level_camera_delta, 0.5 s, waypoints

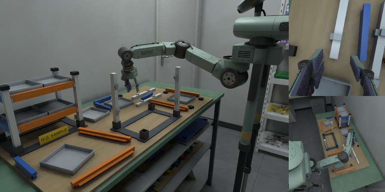R -76 373 1280, 15 94 30, 90 0 -44, 50. Base. Camera 461, 0 31 95, 100 1 0

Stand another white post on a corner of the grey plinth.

R500509516506520497500 B500500500
